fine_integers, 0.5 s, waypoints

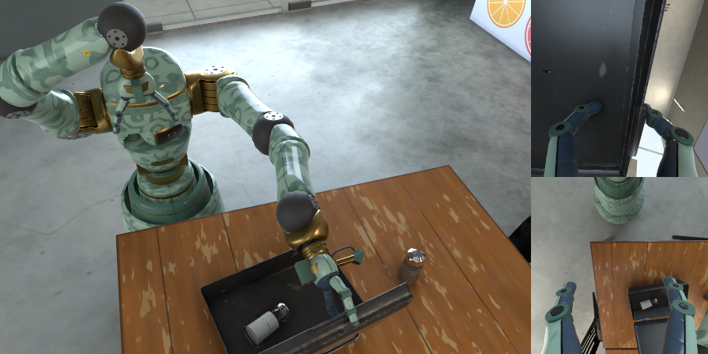R 357 -14 1036, 0 0 -100, 0 100 0, 83, tips 0 -50 96, 0 49 97. L 757 183 948, 97 5 -26, 25 3 97, 38, tips 0 26 96, 0 -23 96. Camera 979 -5 1509, -66 22 -72, 32 95 0
35704,-1352,103597,17,-31392,47,8320,0,-4952,9644,0,4900,9686,75654,18289,94836,13489,14524,10956,3810,0,2557,9629,0,-2343,9622

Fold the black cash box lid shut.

35745,-1307,103583,15,-31385,57,8320,0,-4950,9645,0,4898,9687,71586,17810,95103,13844,14940,10606,3151,0,2524,9637,0,-2614,9671
